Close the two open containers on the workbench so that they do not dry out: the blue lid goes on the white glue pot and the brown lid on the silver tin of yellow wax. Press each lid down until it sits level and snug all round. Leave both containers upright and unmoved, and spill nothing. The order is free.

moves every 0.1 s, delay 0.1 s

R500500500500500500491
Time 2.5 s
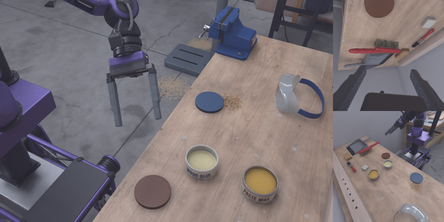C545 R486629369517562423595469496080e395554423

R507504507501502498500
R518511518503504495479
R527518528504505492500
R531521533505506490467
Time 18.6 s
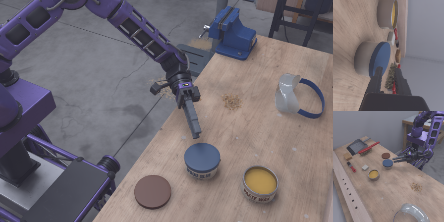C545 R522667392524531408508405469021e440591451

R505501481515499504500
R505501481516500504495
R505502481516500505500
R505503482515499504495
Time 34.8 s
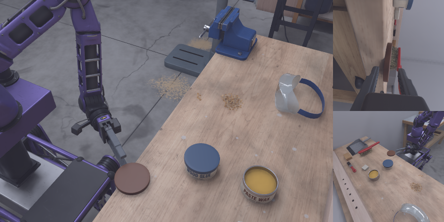C545 R471685384549508413504400493034e439594457

hold
hold
hold
hold
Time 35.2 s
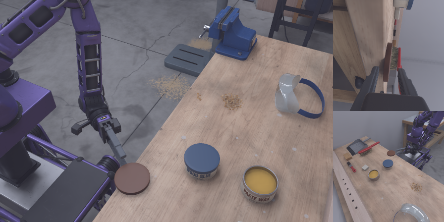C545 R471685384549509413504400492034e439593457

hold
hold
hold
R503501493
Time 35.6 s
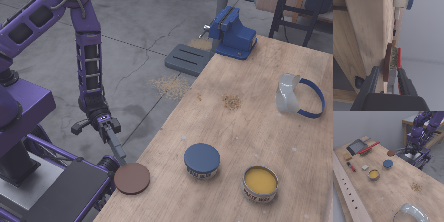C545 R471685384549509413504400492034e439593457

R506501486
R506502486
R504501492500500500488
R502500496
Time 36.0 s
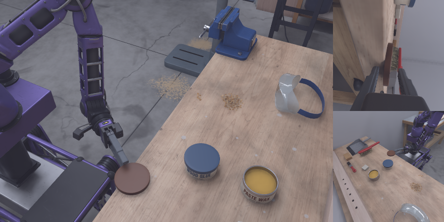C545 R473686379548509413504400492034e441594455

R501499499500500500473
hold
R500499500
R500499500
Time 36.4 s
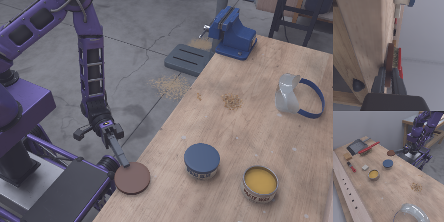C545 R474686379548508413504400493011e441594454

R500499500500499500496
R500500500500500500504
hold
hold
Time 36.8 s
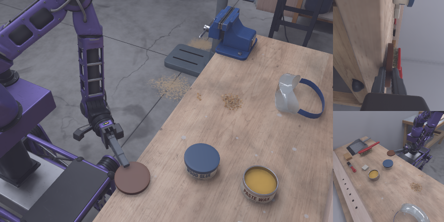C545 R474685379549508413504400493010e441594454

hold
hold
hold
hold
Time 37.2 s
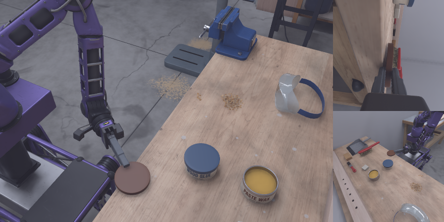C545 R474685379549508413504400493010e441594454

hold
hold
hold
hold
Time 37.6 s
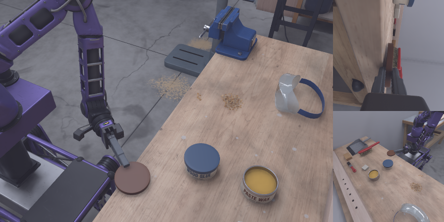C545 R474685379549508413504400493010e441594454

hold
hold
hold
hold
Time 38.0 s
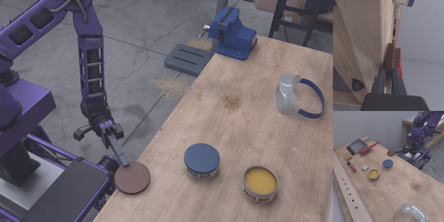C545 R474685379549508413504400493010e441594454

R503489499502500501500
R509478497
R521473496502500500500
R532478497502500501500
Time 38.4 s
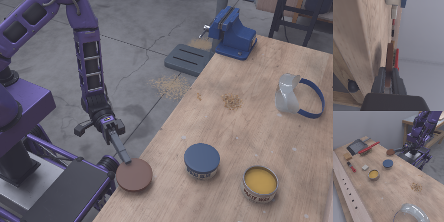C545 R477679378549510413505401491011e437588452

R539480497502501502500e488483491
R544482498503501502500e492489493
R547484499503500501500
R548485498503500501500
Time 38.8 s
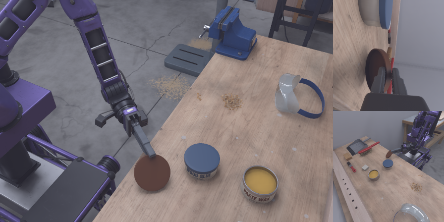C545 R495671377547515413507401487012e432581448

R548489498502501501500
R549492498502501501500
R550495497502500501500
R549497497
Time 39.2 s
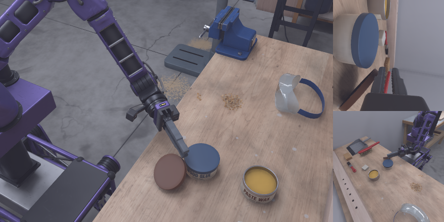C545 R516666376545518413508402484008e435583445

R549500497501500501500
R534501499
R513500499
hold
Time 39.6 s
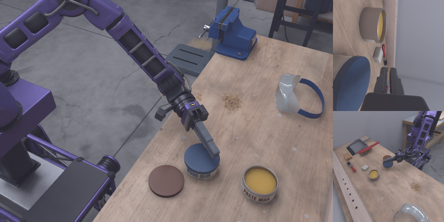C545 R533666374544520413509402482005e442591442

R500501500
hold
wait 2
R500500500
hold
